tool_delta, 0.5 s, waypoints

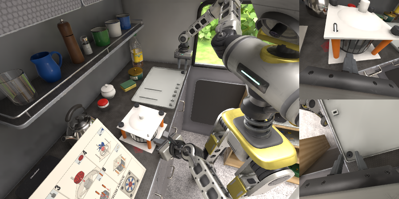R 188 563 964, 0 100 0, -91 0 42, 36. L -17 611 401, -61 50 61, 71 1 70, 0. Base. Camera 1491, -5 66 75, 100 8 0

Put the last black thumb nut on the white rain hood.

R479497507500500491500 L488499503500496499500 B500500500
